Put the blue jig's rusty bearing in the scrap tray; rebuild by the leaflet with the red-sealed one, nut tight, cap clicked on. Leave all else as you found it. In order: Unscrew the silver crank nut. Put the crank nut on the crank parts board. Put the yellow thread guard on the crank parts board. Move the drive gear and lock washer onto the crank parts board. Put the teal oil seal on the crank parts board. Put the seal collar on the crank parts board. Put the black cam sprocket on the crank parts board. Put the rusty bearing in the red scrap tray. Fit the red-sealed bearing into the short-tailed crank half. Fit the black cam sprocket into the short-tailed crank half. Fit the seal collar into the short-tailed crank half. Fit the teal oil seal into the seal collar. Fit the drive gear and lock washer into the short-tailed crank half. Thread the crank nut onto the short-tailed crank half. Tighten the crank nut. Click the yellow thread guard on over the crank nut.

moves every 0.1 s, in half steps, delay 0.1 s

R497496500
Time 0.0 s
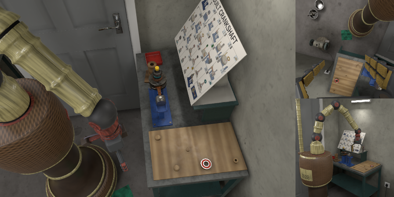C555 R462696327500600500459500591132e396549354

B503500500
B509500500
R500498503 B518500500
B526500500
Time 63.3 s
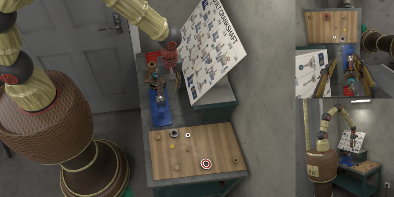C555 R510693405500600499401500487057e430553396

R466462600
R465484603
R467502602
R468528593
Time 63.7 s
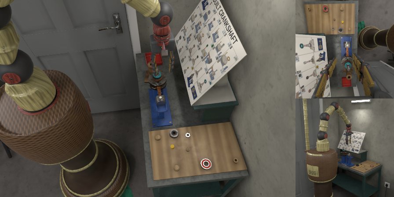C555 R503687426500600499401500487057e425551405

R472550582
R478572559
R488582536
R494582512
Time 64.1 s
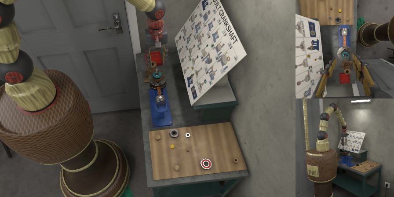C555 R499696441500600499401500487057e428555411

R498574501502500499500
R497560497
R497546497
R497530497
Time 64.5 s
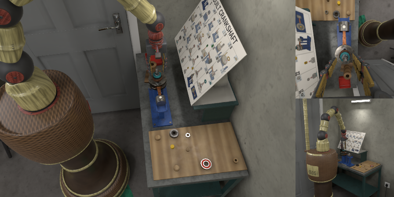C555 R498712443500600499401500487057e435563416

R497520497
R499508498
hold
hold
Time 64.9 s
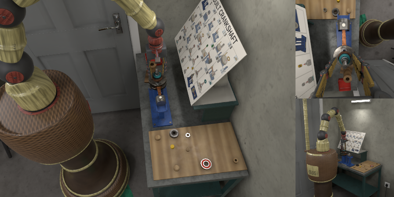C555 R498717443500600499401500487057e437566417

hold
R500496497500500500479
hold
hold
R497498497
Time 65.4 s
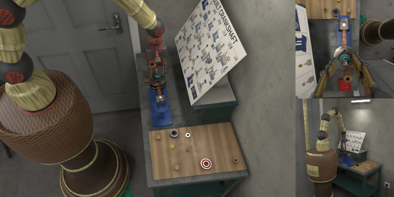C555 R498717443500600499401500487057e437566417

hold
hold
hold
hold
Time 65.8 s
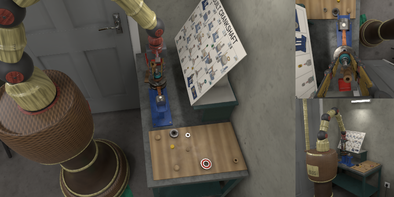C555 R498717443500600499401500487040e437566417

hold
R499496498502500499494
R499488498
R499470496
R499452496
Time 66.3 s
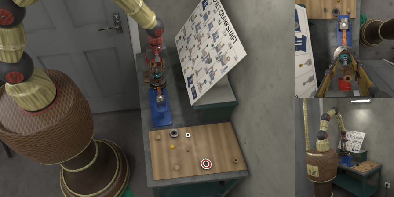C555 R498716443500600500401500487040e436566416

R499442498
R496442498
R499444498
R500452490
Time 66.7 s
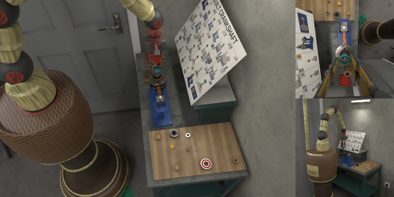C555 R498705443501600500401501487040e431560414

R501462479
R499478454
R499490426
R499502403
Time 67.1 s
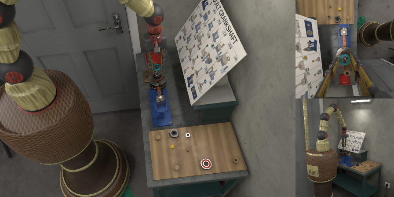C555 R498699434500600500401500487040e428555408

R499512395
R498520393
R499528395
R499536398
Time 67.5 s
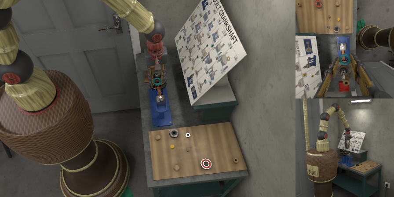C555 R498703413500600501401500487040e429555399

R498542399
R499546400
R499552403
R498558409
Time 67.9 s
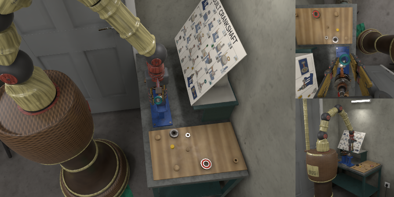C555 R498712394500600501401500487040e433558392

R497564414
R497570420
R499576426
R500584433
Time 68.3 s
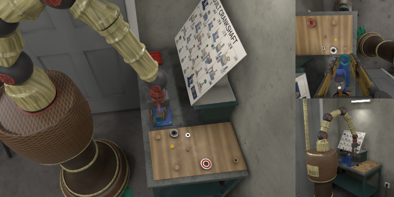C555 R498728375500600500401500487040e443569380

R497590443
R496596454
R499598464499500498500
R498598476
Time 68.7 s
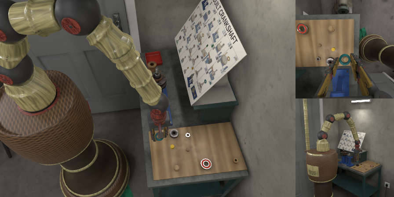C555 R499745365500600500401500487040e450580374

R497590487
R496574495
R498554501
R498536501
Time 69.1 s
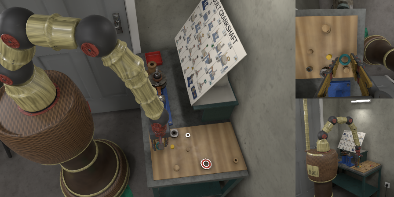C555 R498764362500600500401500487040e459598370

R498522501
R497512503
R498504501
hold
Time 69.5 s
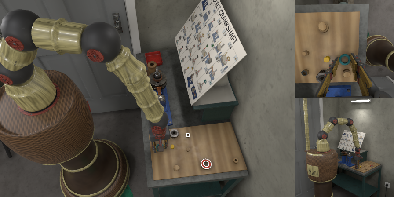C555 R498768362500600500401500487040e460601370

R498498501
hold
R498498501500500500510
hold
hold
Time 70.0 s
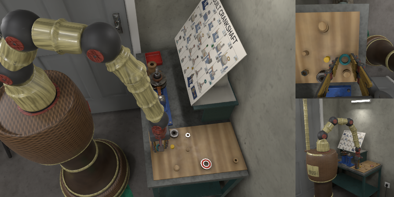C555 R498768362500600500401500487040e460601370

hold
hold
hold
R498480501
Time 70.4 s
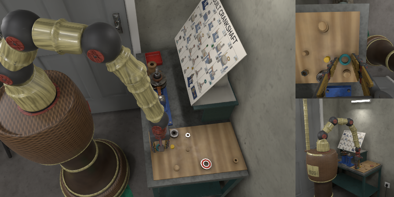C555 R499768362500600500401500487050e460601370

R498454501
R498422504
R496400508
R497388518
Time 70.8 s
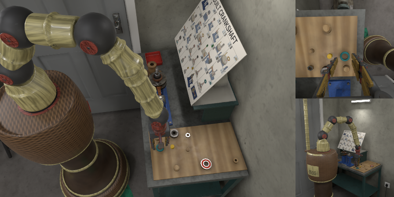C555 R499758363500600500401500487050e457594370

R497388531
R498392545
R500398557
R499404568
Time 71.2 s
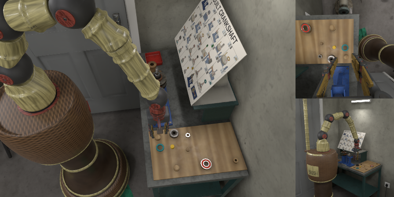C555 R498735370501600500401501487050e448576376

R499412578
R498418587
R496426593
R497434598
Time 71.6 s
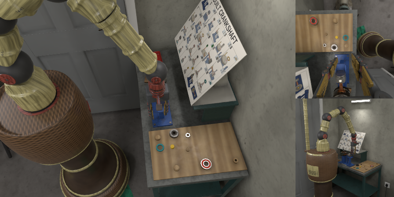C555 R498716388501600499401501487050e437562388

R498440602
R498448605
R497454608
R497460611
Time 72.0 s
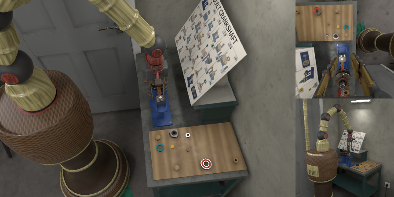C555 R498706410501600499401500487050e431556398

R498468612
R500476611
R500486608
R498498589
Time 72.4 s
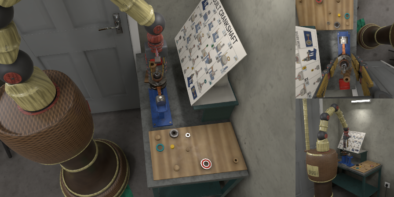C555 R498701430500600499401500487050e429556406

R498510564
R497526534
R499540511
R500550500
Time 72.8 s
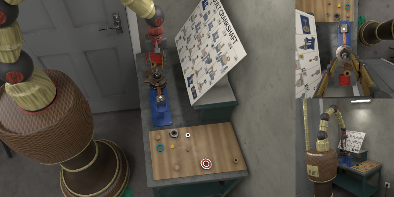C555 R498706442500600500401500487050e432560414

R500552497
R499546498
R497532497
R499516498
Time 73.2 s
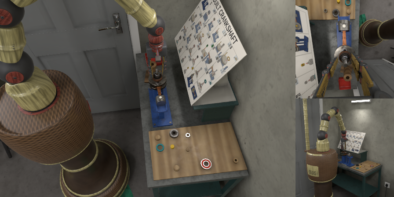C555 R498716442500600500401500487050e436566416

hold
hold
hold
R497498497500500500471
hold
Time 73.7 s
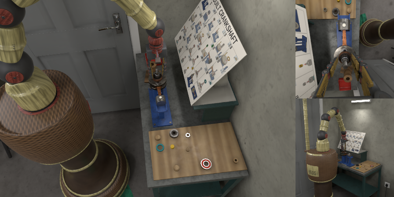C555 R498717442500600500401500487050e437566416

hold
hold
hold
hold
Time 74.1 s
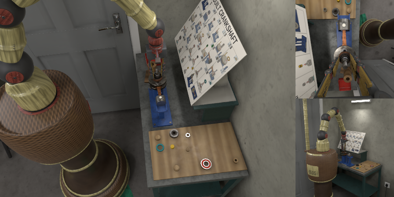C555 R498717442500600500401500487035e437566416

hold
R500496497500500500493
hold
Re516494507
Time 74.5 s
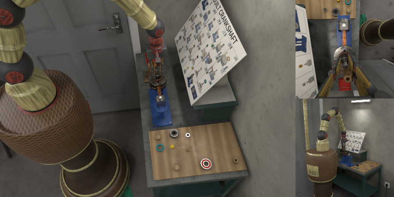C555 R498717442500600500401500487024e437566416

R499486498
R499470498
R499454498
R499444498
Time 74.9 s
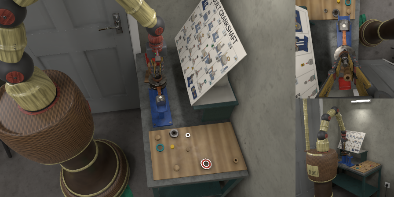C555 R498714442500600500401500487024e436564416

R499442498
R500444497
R500452487
R500462472
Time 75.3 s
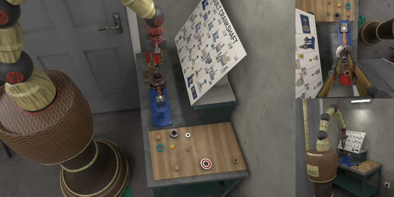C555 R498702442500600500401500487024e431558414

R504474448
R514480419
R523492399
R534502390
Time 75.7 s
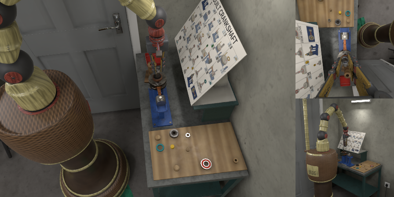C555 R500698430500600500401500487024e429554408

R544514392
R552520399
R561528407
R566536413
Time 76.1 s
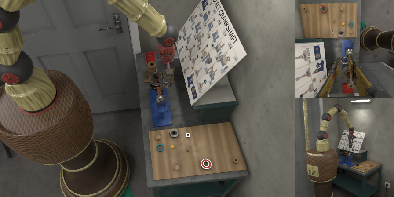C555 R510701408499600501401499487024e435557398

R571544422
R574552429
R576560438
R575568447
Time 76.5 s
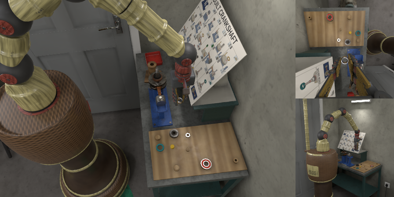C555 R527713391499600500401499487024e451571389

R574574458
R570580466
R564588474
R558596479
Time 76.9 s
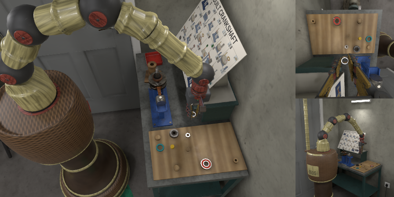C555 R541728383499600500401499487024e461585386

R548602486
R538606492
R529604497
R516598500
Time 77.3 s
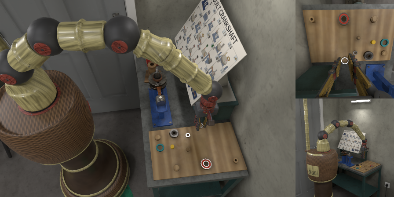C555 R551749380499600500401499487024e472606383

R505580503
R500556503
R498534504
R497522503
